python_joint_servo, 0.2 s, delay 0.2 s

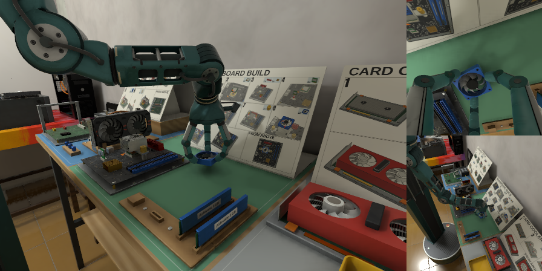R joints -22 17 73 39 -78 104, 446 221 843, 1 1 -100, 7 -100 0, 58, tips 0 -39 152, 27 15 150, -36 21 152. Torso joints 787. Base. Camera 480 -314 1060, -8 95 -29, 100 8 -2
arm.servo_j([-0.384, 0.304, 1.274, 0.676, -1.370, 1.814])
arm.gripper.move(0.058)
arm.move_thumb(0.000, -0.039, 0.152)
arm.move_index(0.027, 0.015, 0.150)
arm.move_middle(-0.036, 0.021, 0.152)
torso.move(0.787)
base.move(0.000, 0.000, 0.000)

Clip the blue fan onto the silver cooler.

arm.servo_j([-0.502, 0.136, 1.696, 0.599, -1.460, 2.132])
arm.gripper.move(0.043)
arm.move_thumb(0.000, -0.012, 0.142)
arm.move_index(0.004, 0.003, 0.139)
arm.move_middle(-0.001, 0.000, 0.136)
